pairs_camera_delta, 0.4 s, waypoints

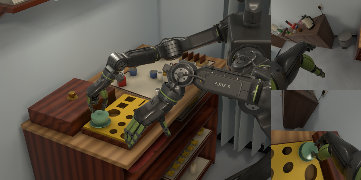R -160 81 1605, 5 88 47, -95 19 -24, 15, tips 15 26 124, 15 68 125, 7 44 73, -10 41 63, -21 39 58. L 38 136 1097, 6 87 49, 98 -15 16, 96, tips 15 12 123, 21 -106 124, 4 -106 125, -13 -107 122, -28 -104 102. Base. Camera 1750, -6 -87 -49

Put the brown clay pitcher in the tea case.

R: position x=-1 y=-11 z=-6 rotation rx=+0.9 ry=-0.1 rz=+0.3 grip=-1 thumb thumb_x=+0 thumb_y=+0 thumb_z=+0 index index_x=+0 index_y=-1 index_z=+0 middle middle_x=+0 middle_y=+0 middle_z=+0 ring ring_x=+0 ring_y=+0 ring_z=+3 little little_x=+0 little_y=+0 little_z=+1 | L: position x=+0 y=+0 z=+0 rotation rx=-0.2 ry=+0.4 rz=+0.3 | base forward=+0 left=+0 turn_left=+0.0
